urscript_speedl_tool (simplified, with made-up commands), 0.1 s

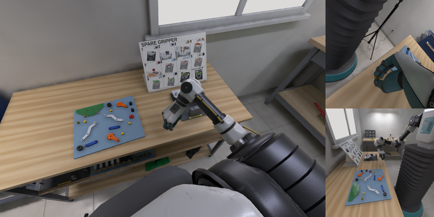R 46 624 349, -5 100 -5, -76 -7 -64, 4, tips 14 36 124, 23 54 125, 6 57 126, -10 43 56, -22 42 51. Base. Head -31 53. Camera 1494, 0 80 60, 100 0 0

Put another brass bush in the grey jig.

speedl(in_tool([0.000, 0.000, 0.000, 0.00, 0.00, 0.00]), a=5)
rq_move(255)
set_thumb([0.000, 0.000, 0.000])
set_index([0.000, 0.000, 0.000])
set_middle([0.000, 0.000, 0.000])
set_ring([0.000, 0.000, 0.000])
set_little([0.000, 0.000, 0.000])
set_base([0.000, 0.000, 0.00])
set_head([0.00, 0.00])
